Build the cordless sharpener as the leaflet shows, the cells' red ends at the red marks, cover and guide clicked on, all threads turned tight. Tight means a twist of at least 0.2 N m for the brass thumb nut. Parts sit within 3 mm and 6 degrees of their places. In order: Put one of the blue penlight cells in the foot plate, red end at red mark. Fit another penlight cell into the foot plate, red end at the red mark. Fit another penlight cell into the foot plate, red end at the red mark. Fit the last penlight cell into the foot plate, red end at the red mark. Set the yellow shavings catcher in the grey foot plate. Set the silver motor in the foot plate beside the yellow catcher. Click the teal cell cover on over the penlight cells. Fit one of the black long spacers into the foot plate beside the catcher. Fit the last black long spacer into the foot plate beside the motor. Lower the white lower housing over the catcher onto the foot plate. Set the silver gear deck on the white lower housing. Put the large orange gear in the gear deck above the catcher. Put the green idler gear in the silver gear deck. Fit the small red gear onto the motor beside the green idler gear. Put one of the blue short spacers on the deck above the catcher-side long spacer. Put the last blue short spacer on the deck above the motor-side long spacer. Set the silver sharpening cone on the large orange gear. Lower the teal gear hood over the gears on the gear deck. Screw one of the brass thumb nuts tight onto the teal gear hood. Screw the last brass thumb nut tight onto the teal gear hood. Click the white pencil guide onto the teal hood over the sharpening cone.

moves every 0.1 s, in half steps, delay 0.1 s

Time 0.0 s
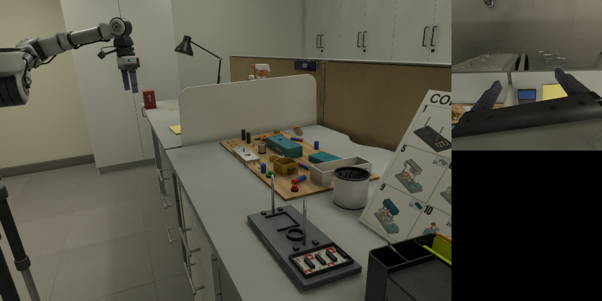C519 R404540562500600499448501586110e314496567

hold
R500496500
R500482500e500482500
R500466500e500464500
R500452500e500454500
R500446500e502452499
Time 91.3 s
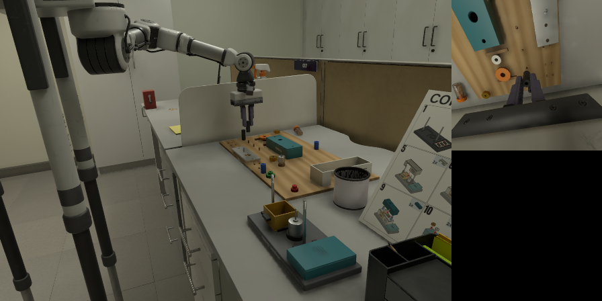C519 R515572539500600500406500466015e429485549

R505440400
R506466382
R505488376
R504498374
R504500374
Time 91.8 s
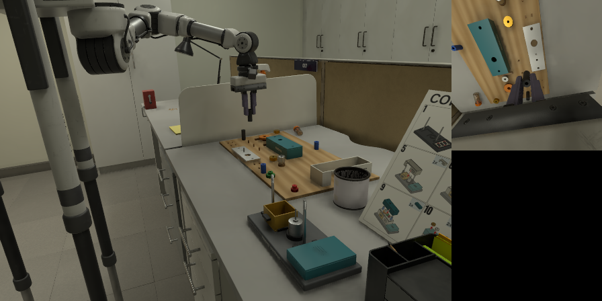C519 R516561511500600500406500466015e438477546

R506500373
R506500373
R506500373
R504500374
R504500374
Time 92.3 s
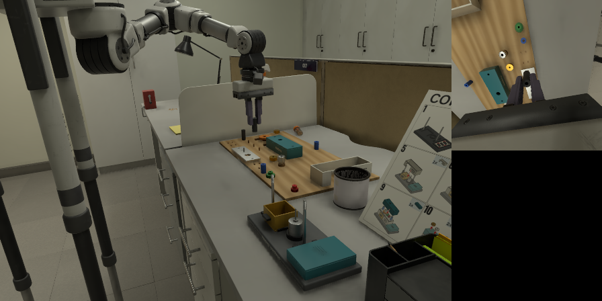C519 R517561477500600500406500466015e460475538

R504500374
R504500374
R504502374
R504500374
R504500374
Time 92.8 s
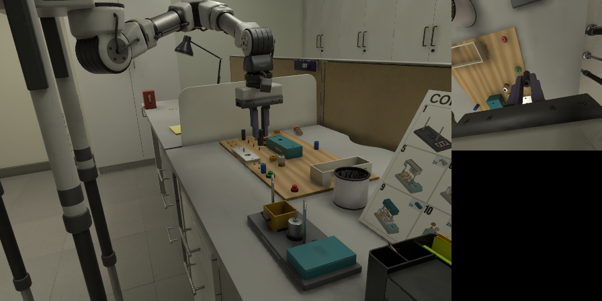C519 R518561444499600500406499466015e485476520

R507500375
R506500378
R504498389
R502500410
R501500443
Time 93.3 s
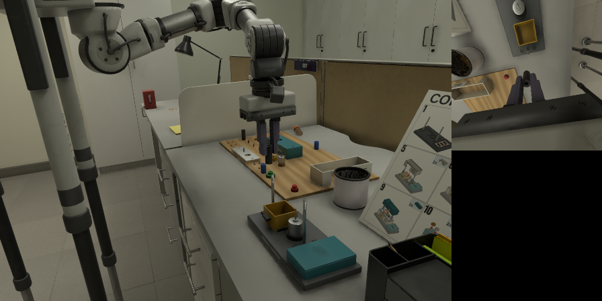C519 R519561412499600501406500466015e502478496

R500500470
R502500488
hold
hold
hold
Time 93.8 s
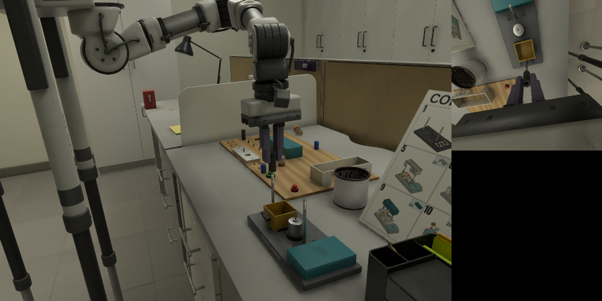C519 R520561407499600500406500466015e504479492

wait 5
R500502500
R500506500
R500508500
R501510502
R501510502
R500510500
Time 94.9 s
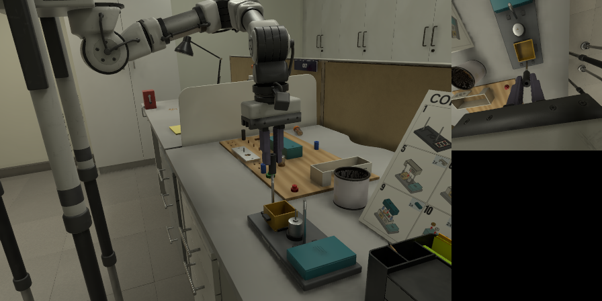C519 R520563407499600500406499466015e504480492

R500508500
R500508500
R500508500
R499510498
R499510498
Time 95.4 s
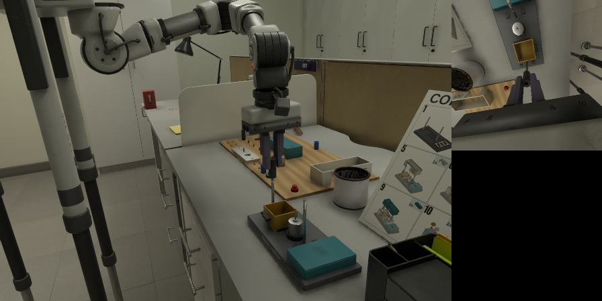C519 R520565407499600500406500466015e505481492

R500510500
R500508500
R500508500
R500508500
R500510500
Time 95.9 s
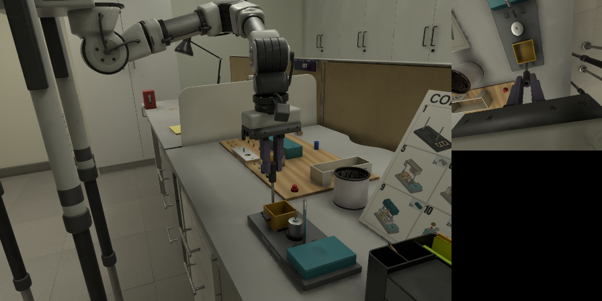C519 R520568407499600500406500466015e505482492

R500508500
hold
hold
hold
R500506500
R500516500
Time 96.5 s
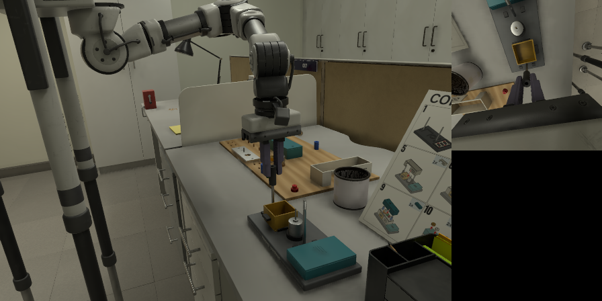C519 R520569407499600500406500466015e505483492

R500538500
R501558502
R500566500
R500564500
R500546500
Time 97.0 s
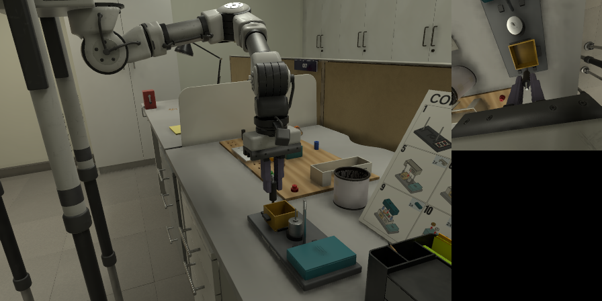C519 R520582407499600500406499466015e507491490

R500526500
R500510500
hold
hold
hold
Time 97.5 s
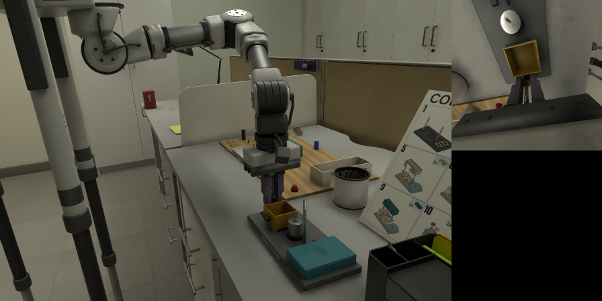C519 R520587407499600500406500466015e508493489

hold
R500500500500500500510
R500500500500500500507
hold
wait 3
R500496500
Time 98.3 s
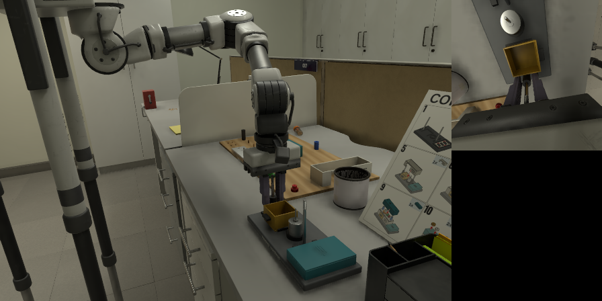C519 R520587407499600500406500466022e508493489

R500488500
R500468500
R500440500
R500420500
R500412500
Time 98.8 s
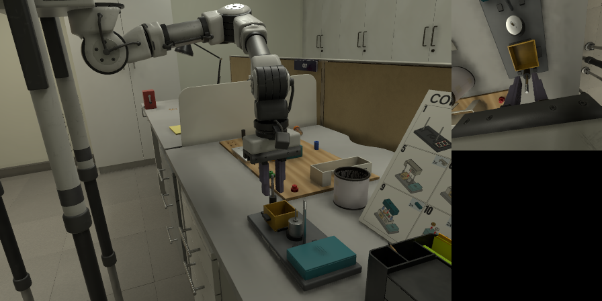C519 R520576407500600500406500466022e506486491

R498424512
R499448527e481478532
R496472552501502502508
R495490583
R492498608500500500500
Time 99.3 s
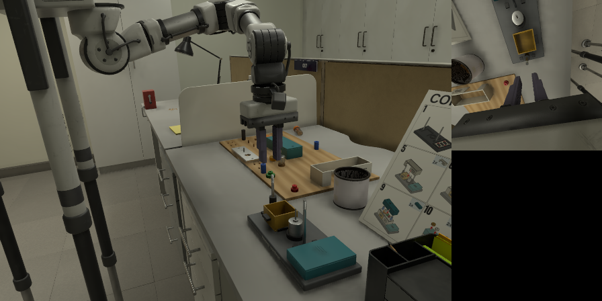C519 R519563417499600500406499467022e500479502

R493500621
R493500625
R493502625
R493502625
R491500626
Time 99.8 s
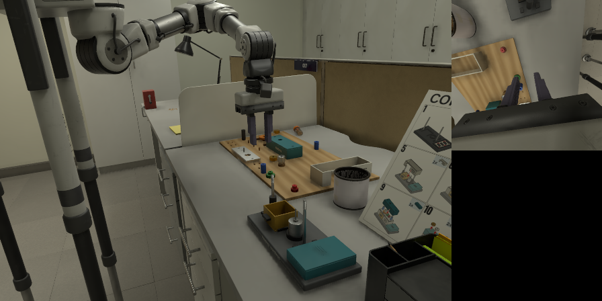C519 R517563450500600499406499467030e478477527

R491500626
R491500626
R493500625
R493500625
R493500625
